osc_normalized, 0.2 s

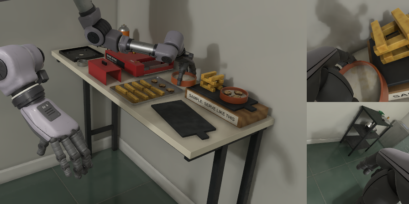R 491 -382 219, 0 0 -100, 100 0 0, 96, tips 15 -12 123, 26 105 124, 5 106 125, -16 106 122, -40 102 103. L 481 509 85, 0 1 -100, -19 -98 -1, 96, tips 16 12 122, 27 -112 121, 5 -111 125, -16 -109 121, -39 -100 104. Base. Camera 884 -860 652, -34 83 -44, 92 40 5

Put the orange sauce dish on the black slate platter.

[0.000, 0.000, 0.000, 0.000, 0.000, 0.000, -1.00, 0.000, 0.000, 0.000, 0.000, 0.000, 0.000, 0.000, 0.000, 0.000, 0.000, 0.000, 0.000, 0.000, 0.000, 0.000, 0.102, -0.340, -0.005, 0.003, 0.001, -0.044, -0.95, -0.003, 0.006, 0.000, 0.000, 0.000, 0.000, 0.000, 0.000, 0.000, 0.000, 0.000, 0.000, 0.000, 0.000, 0.000, 0.000, 0.000, 0.000]
